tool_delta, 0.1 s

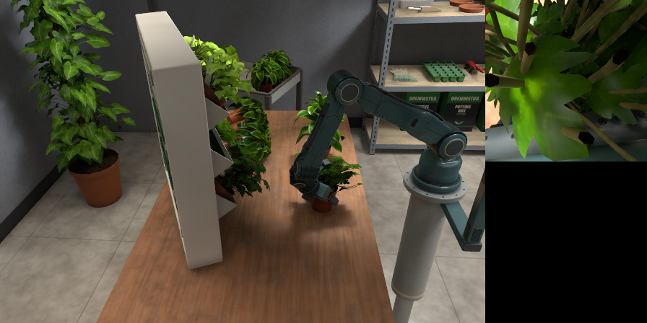R 231 832 1074, 45 74 50, 74 0 -67, 91. Camera 878, -3 53 85, 100 5 0

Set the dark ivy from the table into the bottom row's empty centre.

R505500495500500500492
